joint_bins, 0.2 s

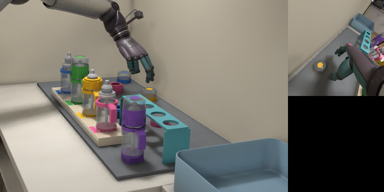R joints -12 57 11 47 -48 70 114, 761 89 914, 25 11 -96, 22 -97 -5, 77, tips 15 0 124, 24 93 125, 6 93 125, -10 40 66, -22 40 59. Torso joints 599. Base. Camera 102 -1340 1315, 41 87 -29, 91 -41 4

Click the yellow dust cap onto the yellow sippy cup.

125 141 126 119 121 108 121 207 128 128 128 128 128 128 128 128 128 128 128 128 128 128 128 128 128 128 128
